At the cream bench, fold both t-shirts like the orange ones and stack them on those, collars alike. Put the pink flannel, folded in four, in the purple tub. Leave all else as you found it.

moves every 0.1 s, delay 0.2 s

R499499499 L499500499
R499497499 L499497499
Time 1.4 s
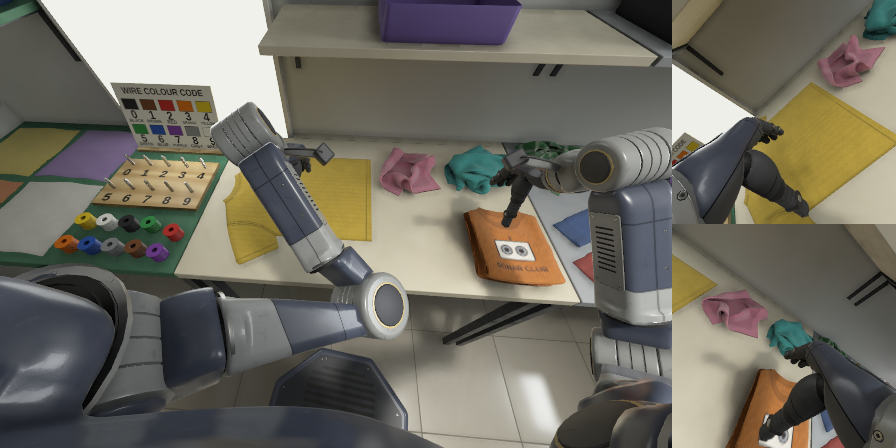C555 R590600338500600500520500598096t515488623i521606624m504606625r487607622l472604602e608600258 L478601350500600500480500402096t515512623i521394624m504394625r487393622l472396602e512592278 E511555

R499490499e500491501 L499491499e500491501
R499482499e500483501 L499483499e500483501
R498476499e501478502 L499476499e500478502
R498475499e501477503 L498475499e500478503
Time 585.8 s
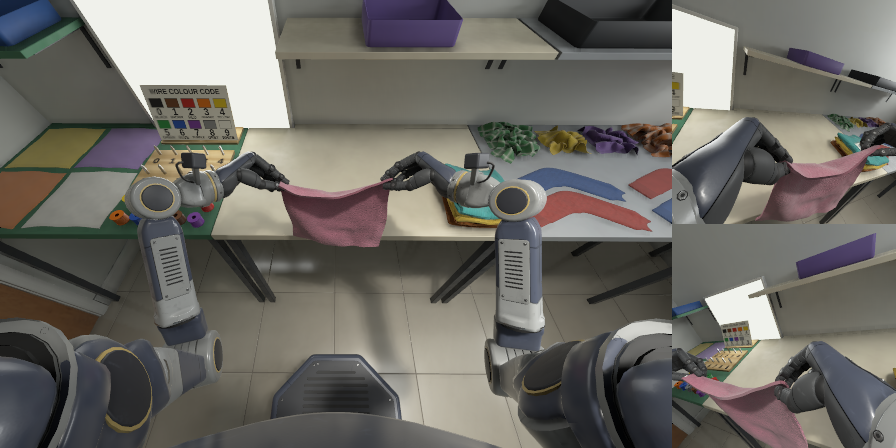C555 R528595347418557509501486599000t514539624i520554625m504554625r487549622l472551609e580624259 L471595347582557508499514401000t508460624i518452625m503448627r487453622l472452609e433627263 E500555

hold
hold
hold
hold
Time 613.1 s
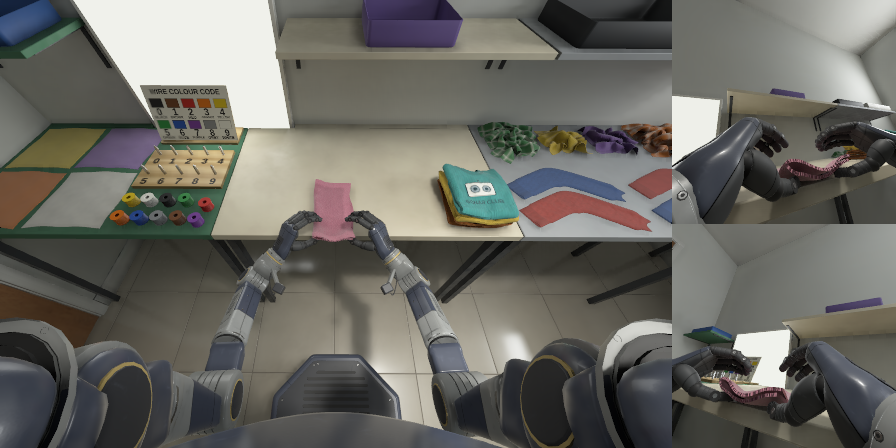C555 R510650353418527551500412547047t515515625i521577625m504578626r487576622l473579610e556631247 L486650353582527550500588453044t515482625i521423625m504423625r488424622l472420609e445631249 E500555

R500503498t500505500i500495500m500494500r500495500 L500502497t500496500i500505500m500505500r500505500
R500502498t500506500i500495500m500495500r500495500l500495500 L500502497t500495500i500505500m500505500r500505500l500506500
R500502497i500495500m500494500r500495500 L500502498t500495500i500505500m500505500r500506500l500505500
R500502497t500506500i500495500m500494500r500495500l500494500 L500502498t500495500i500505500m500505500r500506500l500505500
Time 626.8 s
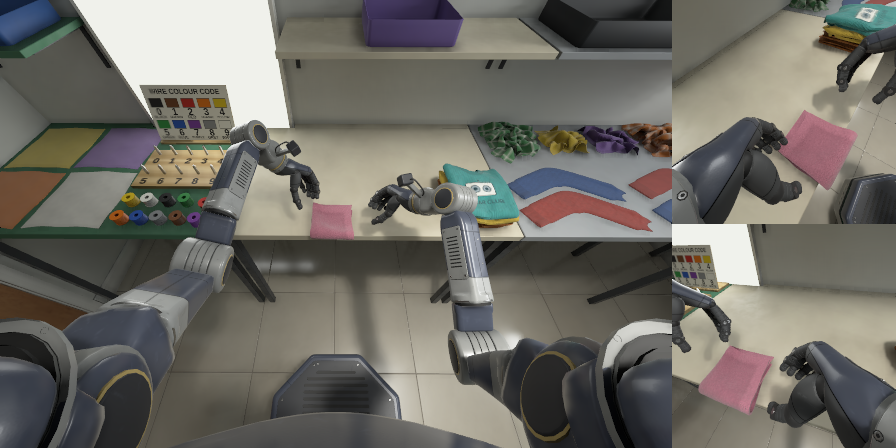C555 R527637357441580494501509600049t515515624i521579625m504579625r487580621l473582610e565627263 L479637370518588455444472422058t515490625i521416626m504417626r487416622l473414609e437604301 E500555

R497500488511501496500t500499500i500501500 L510500496508512502500i500499500r500498500l500499500
R496501487511501495500 L510500496508512501500
R496501487511500495500t500499500i500501500m500501500r500501500l500501500 L510501496508512500500t500501500i500498500m500499500l500499500
R495502486512500495500t500499500i500501500 L510501496508513500500
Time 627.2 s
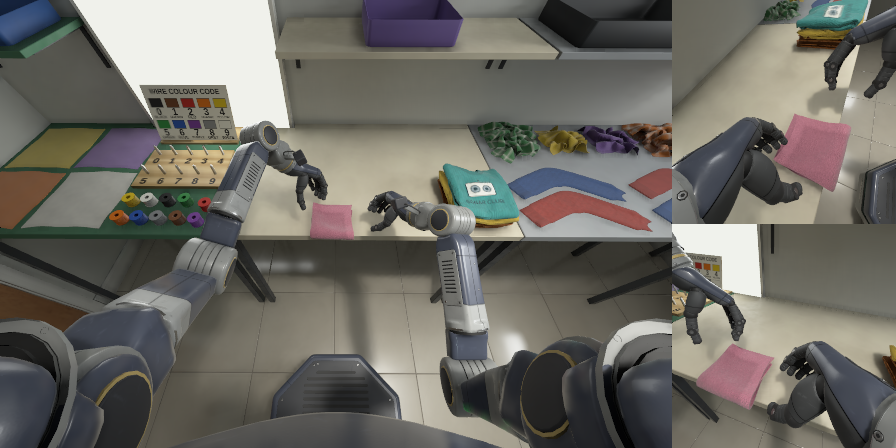C555 R526637353446584508501491600051t515514624i521580625m504580625r487580621l473582610e560630252 L483637369507593464430479431061t515491625i521415626m504415626r487415622l473412609e438605300 E500555

R493503484513501495500t500498500i500502500m500502500r500502500l500502500 L511502496509514501500t500502500m500498500r500499500l500499500
R490505482513502494500 L511503495510514500500
R488506482514502494500t500497500i500502500m500502500r500502500l500502500 L511504495510515499500i500499500r500498500l500499500
R486507482515502494500t500498500 L511505495510515499500r500499500
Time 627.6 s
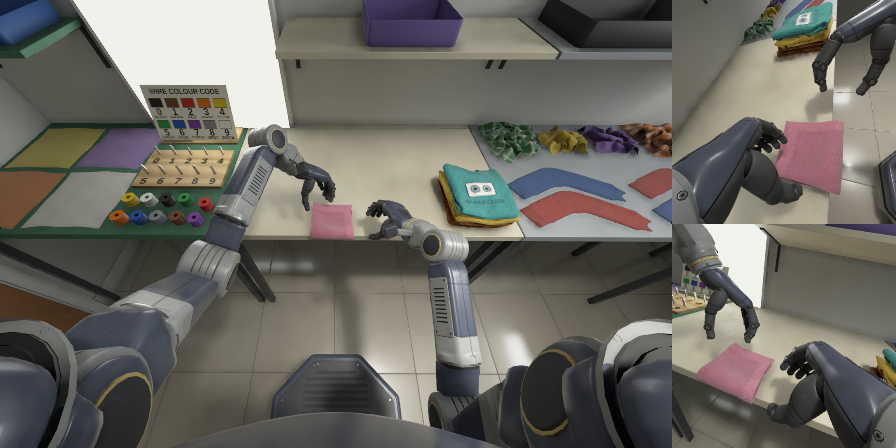C555 R524638347453585524501473596053t515513624i521581625m504581625r487582621l473584610e551630237 L488638369500597476418486444064t515492625i521414626m504414626r487413622l473411609e439606299 E500555

R485509482515503494500t500498500i500502500m500502500r500502500l500502500 L511506495510514498500t500501500i500499500m500499500r500499500
R484510482515503494500e486485463 L510507496509512498500
R485511484514504494500t500499500 L508508497507510498500
R485510487514505494500r500501500 L506508497505508499500
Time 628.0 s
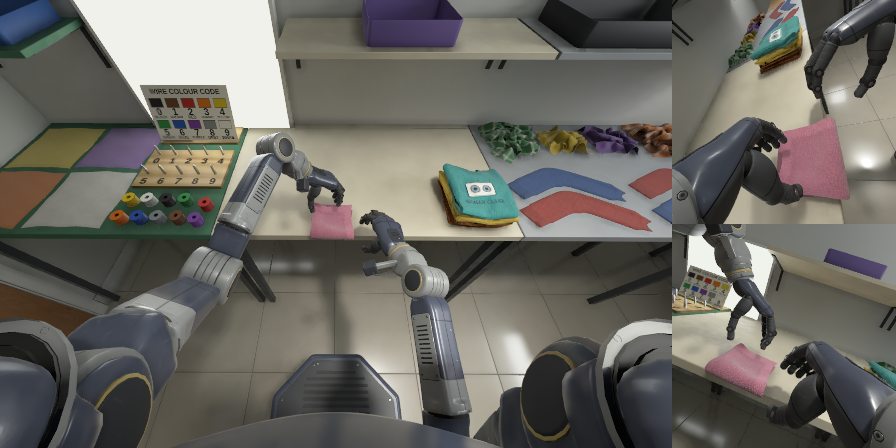C555 R519641341463582544500453588058t515510624i521583625m504583625r487584621l472586610e542626219 L493641367498600491407495463066t515493625i521413626m504413626r487412622l473411609e440609297 E500555

R484510489514505494500 L504509497503505499500
R485511491514505495500 L503509498502502499500
R485511493513505495500 L502509499
R484511495513506494500 L501511499
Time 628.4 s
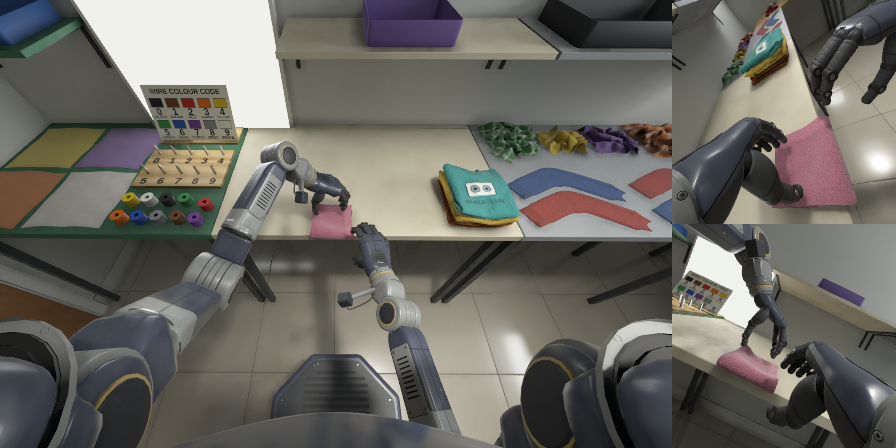C555 R512646336474574562501435576059t515510624i521584625m504584625r487585621l472587610e541621208 L496645367499600499403499474067t515494625i521413626m504412626r487412622l473411609e441611295 E500555

R484511496512507494500 L501512499
R486511497511507495500 L501511499
R488509497509506496500 L500509499
R491507498507504497500 L500507500
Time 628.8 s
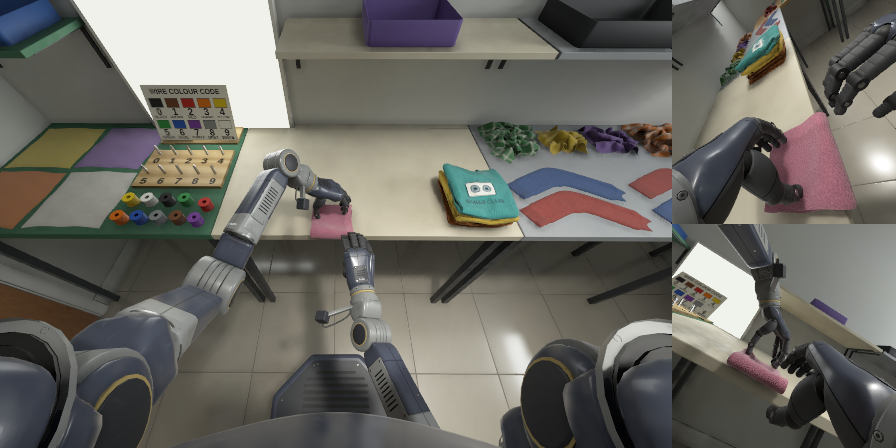C555 R506651334486562577500422563059t515510624i521584625m504584625r487585621l472587610e541620208 L496649367500600500403500474067t515494625i521413626m504412626r487412622l473411609e441612294 E500555

R494505499505503498500 L500505499
R497502499 L500504499
Lm500500499
R500500500500500500500 Li500499499
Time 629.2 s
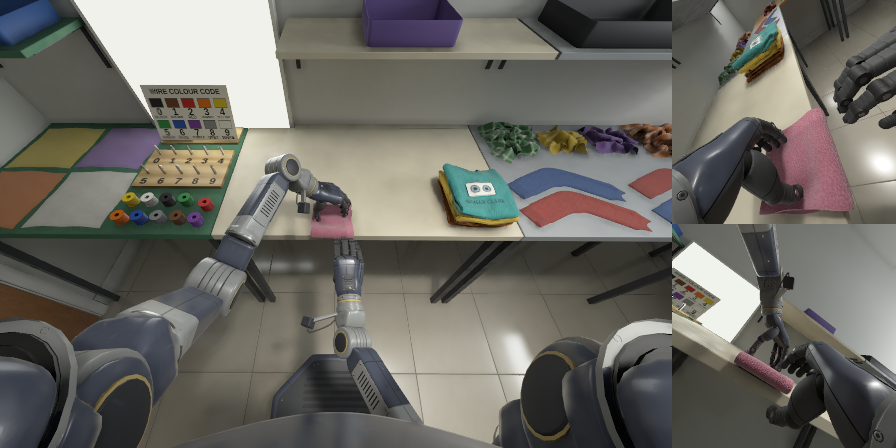C555 R502654334495553584501415553059t515510624i521584625m504584625r487585621l472587610e539622212 L496652367500600500403500474067t515494625i521413626m504412626r487412622l473411609e442613294 E500555

R500500500
hold
Li499499500
L500502497500501501500m500500501
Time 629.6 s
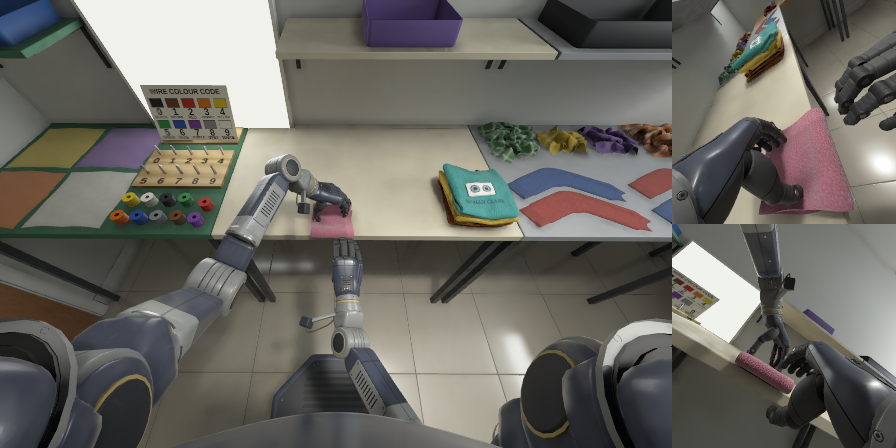C555 R502654334495553585501415553059t515510624i521584625m504584625r487585621l472587610e538622212 L496653367500600500403500474067t515494625i521412625m504412625r487412622l473411609e442613294 E500555

L500502495
L500502494
L500502492499501500500t500500499
L500502492
L500502493t501501500i501500501
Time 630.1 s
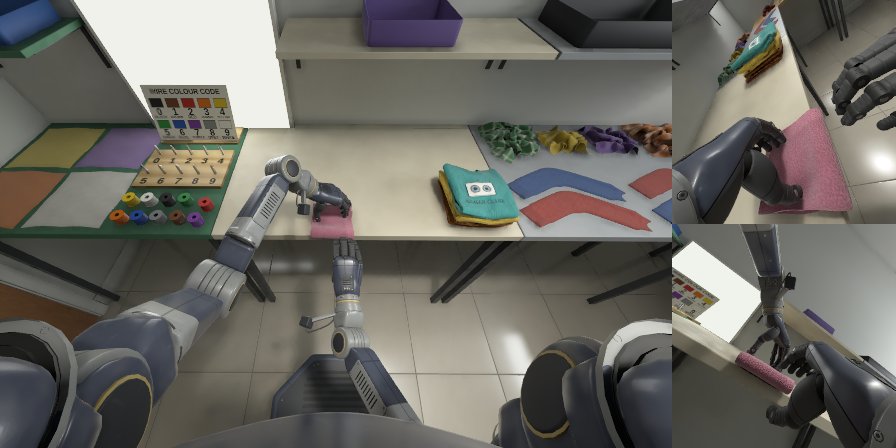C555 R502654334495553585501415553059t515510624i521584625m504584625r487585621l472587610e538622212 L496653366500600501403500475067t514494625i520412625m504412625r487412622l473411609e441613293 E500555

L500502495
Lt502501500
Lt502501500
hold
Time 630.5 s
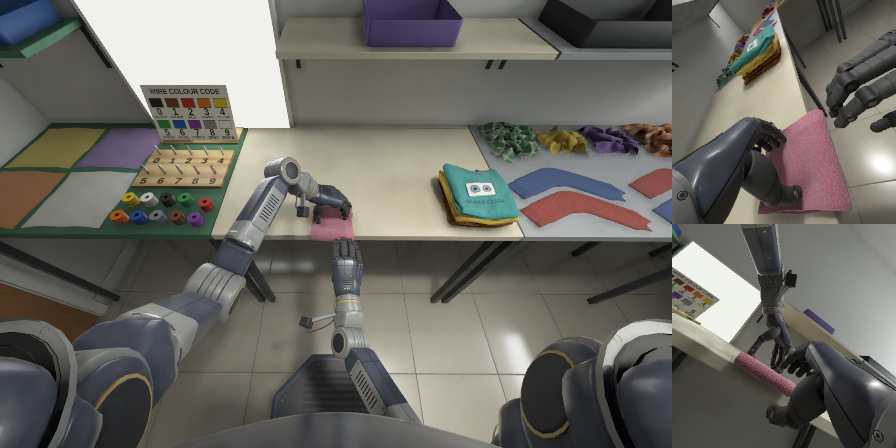C555 R502654334495553585501415553059t515510624i521584625m504584625r487585621l472587610e538622212 L497653364500600501403501476067t514494624i521412626m504412625r487412622l473411609e441614291 E500555

hold
L499496498
R499500500501501499500 L499490498t502501501m501501500
R498500501 L499483499500497501500
R498500501501501499500 L498477500500495500500t500499500
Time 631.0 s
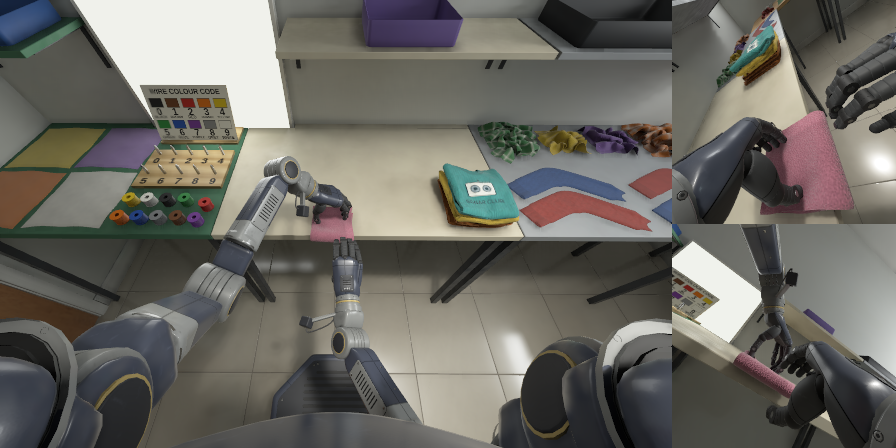C555 R502654334495553585501415553059t515510624i521584625m504584625r487585621l472587610e538622212 L496651364500600500403500476068t515495624i521412626m504412625r487412622l473411609e441614292 E500555

R498500502 L496475500500494499500t499499500
R497500503502501500500t500499500i500501500m500501500 L493477499500492499500m499500500
R496500504503502500500e501504511 L485480499499489497500
R494501505502501499500r500501500l500501500 L477483498498488495500
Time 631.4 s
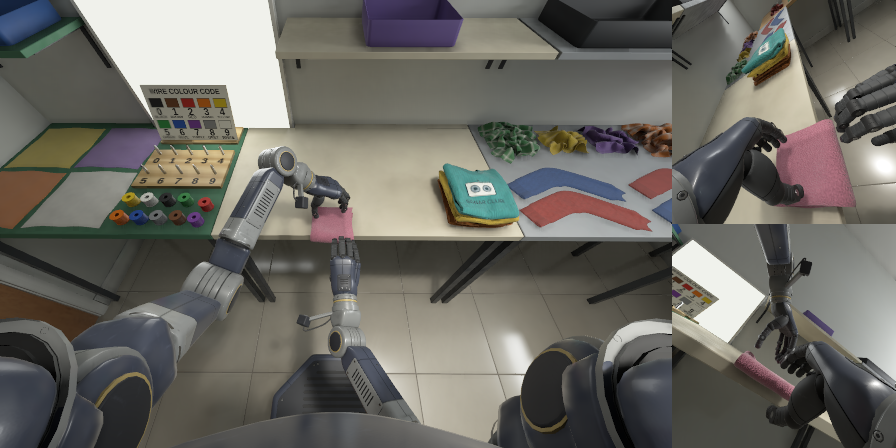C555 R501654335497552586500414552059t515510624i521584625m504584625r487585621l472587610e537623214 L495642364501600500405501468067t516494625i521412626m505412625r487412622l473411609e440614292 E500555

R494501506502501499500 L472486497498486492500
R495500507502501499500t500499500 L468488496498485491500
R496500507502501500500 L466489495499485491500e488510482
R497500507502501500500i500501500m500501500 L467489495500485491500
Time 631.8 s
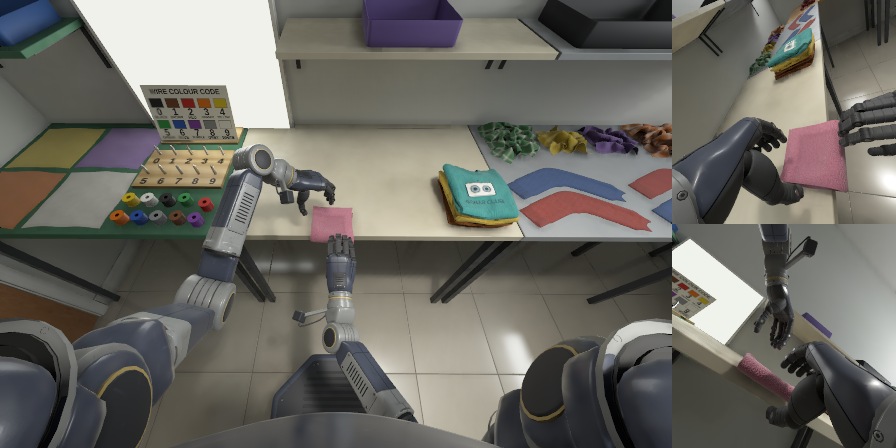C555 R498655338500549587500413549061t515509624i521585625m504585625r487586621l472588609e537624218 L485635363510599499414508450068t515494625i521412626m504412625r487412622l473411609e437617287 E500555

R498500508 L470490494500486491500
R498500509t500499500m500501500r500501500l500501500 L473491493500486492500
R499500510 L475493492501486493500
R500499511i500501500m500501500 L475493490502486493500
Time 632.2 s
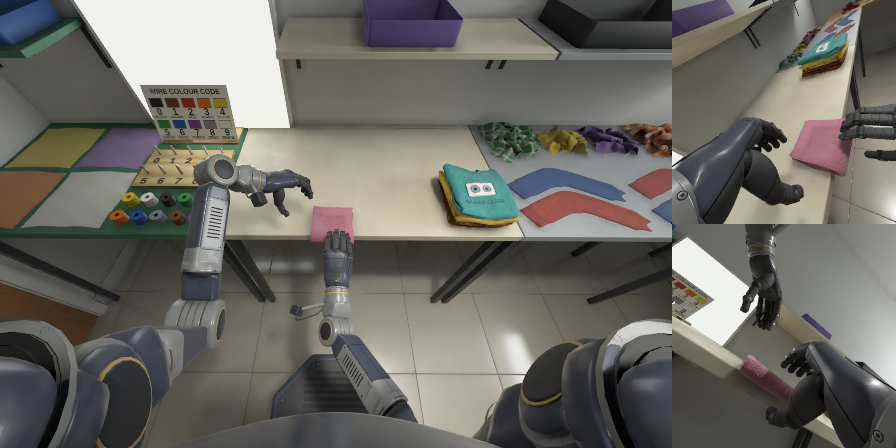C555 R497655341501547588501412547062t515508624i521585625m504586625r487586621l472588610e536626223 L471631362524597502429519432068t515494625i521412626m504412625r487412622l473411609e433621278 E500555

R500499512 L476494487502487493500
R499499512 L477494485503487493500
R500499512 L477494484503487493500
R501499512 L477495483504488493500
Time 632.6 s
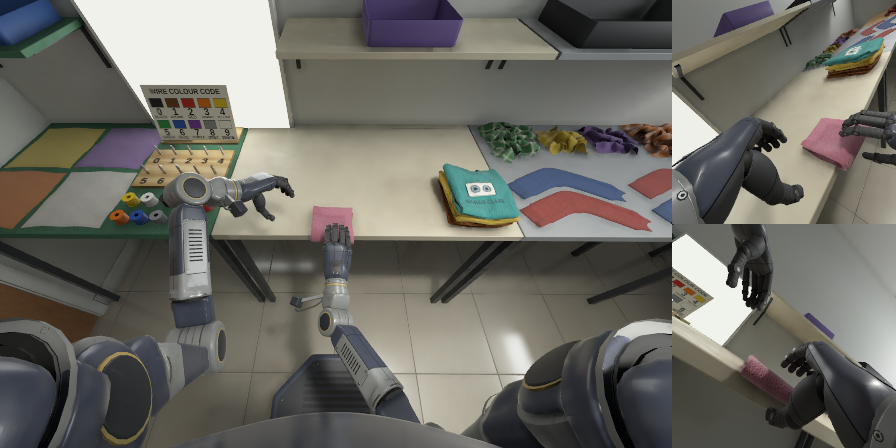C555 R496655347501547588501412547064t515508624i521586625m504586625r487587621l472589609e535627227 L461628357533594511447528420068t515494625i521412626m504412625r487412622l473411609e435626268 E500555

R501499510 L479496482505490494500
R500498508 L483497482504492495500
R500498506 L488497485503494496500
R501498504 L492498489503496497500
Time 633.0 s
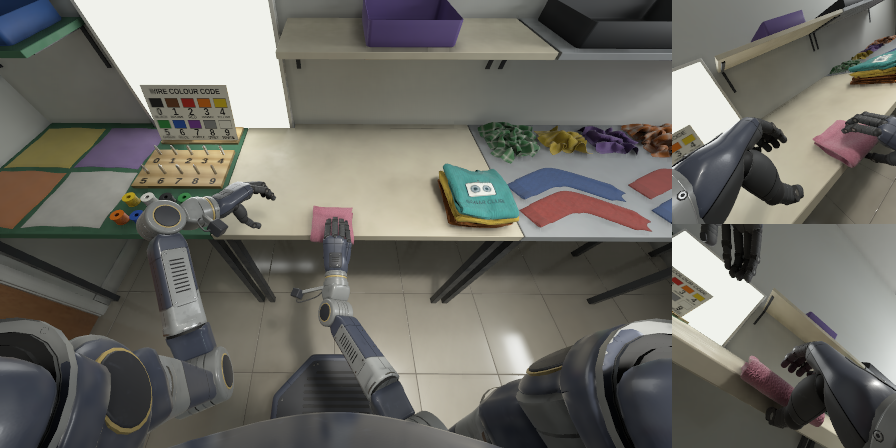C555 R496654352501547588501412547064t515508624i521586625m504586625r487587621l472589609e533627231 L451626351540589524465538414068t515494625i521412626m504412625r487412622l473411609e439629256 E500555

R501498502 L496499494502498498500
hold
hold
hold
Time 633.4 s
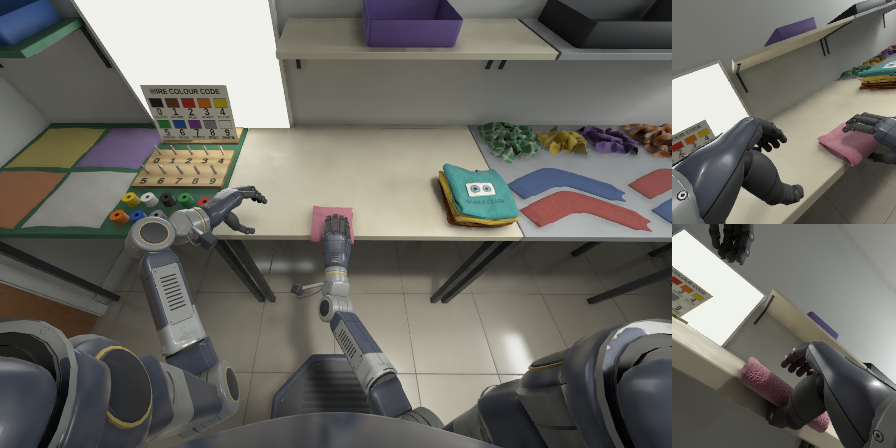C555 R496654354501547588501412547064t515508624i521586625m504586625r487587621l472589609e531627233 L448625347542586529472543414068t515494625i521412626m504412625r487412622l473411609e443630250 E500555

hold
hold
R501500498
hold
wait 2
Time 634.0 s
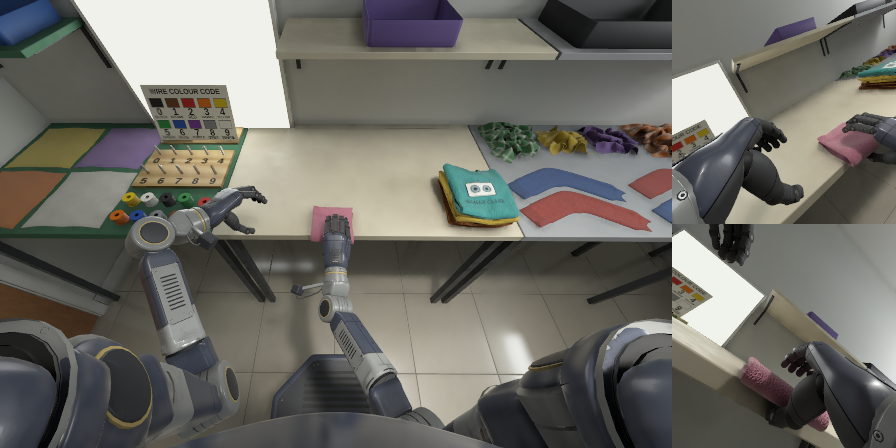C555 R496654354501547588501412547064t515508624i521586625m504586625r487587621l472589609e531627232 L448625347542586529471543414068t515494625i521412626m504412625r487412622l473411609e443630250 E500555

R501496499i500499500m500499500l500502499
R501494499t500501500m500500501r500497500l500498500
R501494499t500506500i500497500m500499500r500494500l500494500
R501494499t500504500i500496500m500497500r500497500l500500499
R500495498t500505500m500498499r500496500l500496499
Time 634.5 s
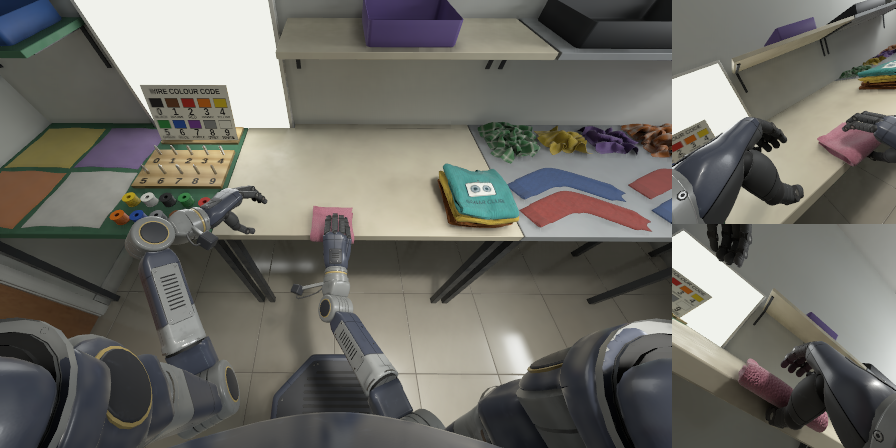C555 R496653354501547588501412547063t515508624i521586625m504586626r487585621l473586610e532627232 L448625347542586529471543414068t515494625i521412626m504412625r487412622l473411609e443630250 E500555

R501495498t501510500i500494500m500496500r500496500l500497499e503501499
R501496499t500501500i500499500m500499500r500497500l500497500
R500497499t500506499i500496500m500497500r500496500l500497500
R500497498t501512498i500492499m500495499r500496500l500496500
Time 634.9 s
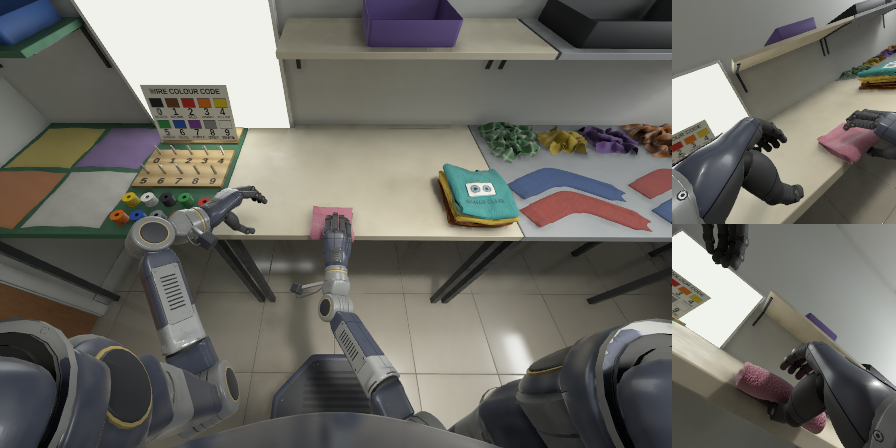C555 R497651353501547588501412547050t515516624i521580625m504583625r487579621l473581609e532627231 L448625347542586529471543414068t515494625i521412626m504412625r487412622l473411609e443630250 E500555

Rt501514498
R501499498t500498501i500499501m500498501r500499500l500499500
R501500498t499496501i500501501m500501501r500496500l500497500
R501500498t500503500i500497500m500498500r500496500l500496500
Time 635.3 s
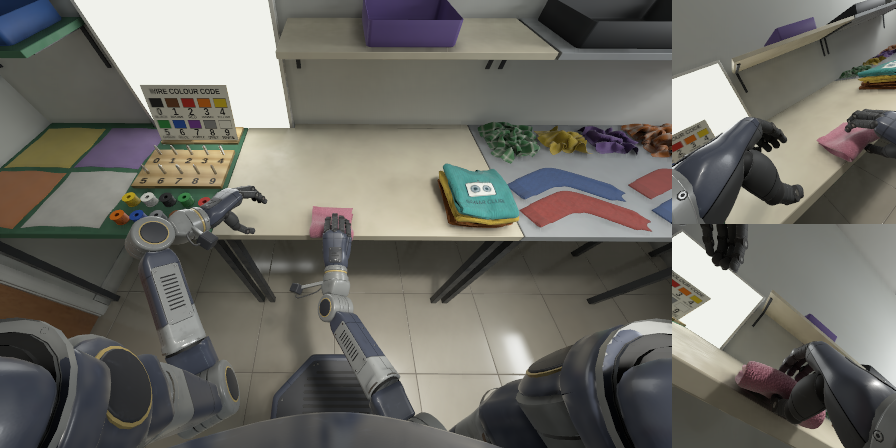C555 R496650353501547588501412547033t516527623i521573624m504578624r487576621l473577609e532627231 L448625347542586529471543414068t515494625i521412626m504412625r487412622l473411609e443630250 E500555

R501501498t500503500i500495500m500495500r500495500l500495500
R501502497i500495500r500497500l500496500
R501503497t499502500i500496500m500492500r500495500l500495500
R501503497t499502500i500495500m500495500r500495500l500495500
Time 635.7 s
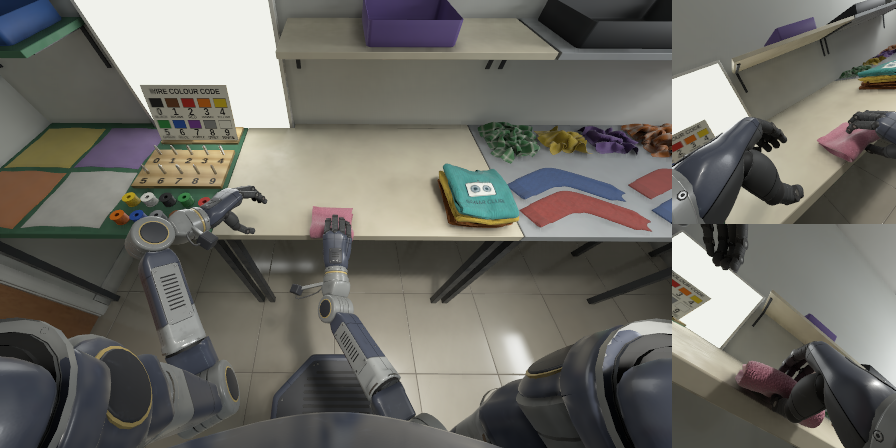C555 R496651353501547588501412547033t516525624i521571625m504575625r487571621l473573609e533627230 L448625347542586529471543414068t515494625i521412626m504412625r487412622l473411609e443630250 E500555

R500504498t500507500i500495500m500492500r500495500l500495500
R500505497t500503500i500495500m500495500r500495500l500495500
R501505497t500503500i500495500m500495500r500495500l500496500
Rt500503500m500495500l500497500
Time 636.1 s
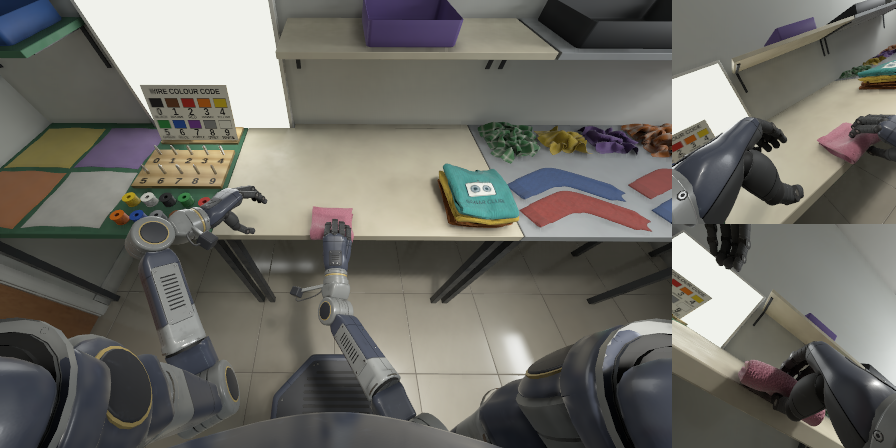C555 R496652352501547588501412547022t515529624i521565625m504567625r487565621l473567609e533627230 L448625347542586529471543414068t515494625i521412626m504412625r487412622l473411609e443630250 E500555

hold
Rt500501500i500498500m500499500r500497500l500497500
Rt501509497i500493498m500498499r500495500l500495500
Rt502517494i499489496m500496498r500495500l500495500
